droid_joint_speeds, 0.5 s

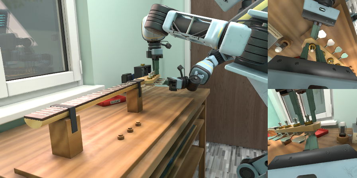R joints 113 37 -115 113 -55 -48 -50, 567 -16 98, 71 69 10, 70 -72 1, 0. L joints 143 4 -106 69 114 -84 108, 569 -13 155, -1 -1 -100, -73 68 0, 23. Torso joints 303. Base. Camera 8 975 286, 57 -80 -19, -82 -58 -5

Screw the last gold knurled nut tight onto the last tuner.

[0.01, 0.00, 0.00, 0.00, 0.01, 0.00, 0.00, 1.00, -0.12, 0.04, 0.22, 0.01, -0.20, -0.13, -1.89, 1.00, -0.002, 0.000, 0.000, 0.000]
